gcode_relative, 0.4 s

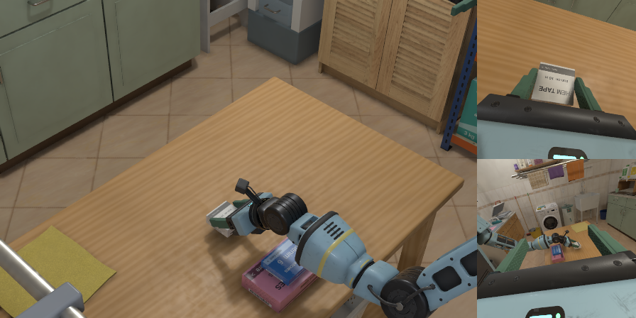R 485 -118 493, 12 99 -7, 99 -12 1, 110. L 642 369 59, 81 0 -58, 0 -100 0, 68. Camera -146 1222 1270, 49 -56 -67, -73 -68 3

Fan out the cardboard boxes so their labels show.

T2 G91 G1 X6.3 Y-0.5 Z-24.4 A0.0 B0.0 C0.0 S61.8
